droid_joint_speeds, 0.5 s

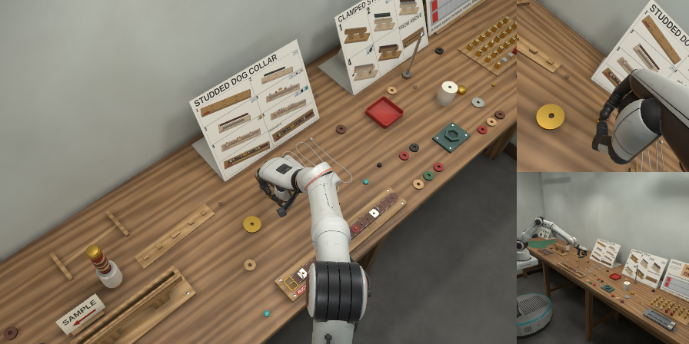R joints 46 35 91 44 40 -95, 622 -408 66, 7 0 -100, 100 -4 7, 0, tips 24 52 155, 26 78 157, 9 64 90, -14 61 80, -31 59 72. Torso joints 513. Base. Camera 113 120 1361, 39 -36 -85, -68 -73 0

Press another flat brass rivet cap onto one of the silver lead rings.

[0.28, -0.30, 0.49, 0.19, 0.09, -0.50, 1.00, 0.000, 0.000, 0.000, 0.000, 0.000, 0.000, 0.000, 0.000, 0.000, 0.000, 0.000, 0.000, 0.000, 0.000, 0.000, 0.000, 0.000, 0.000, 0.000]
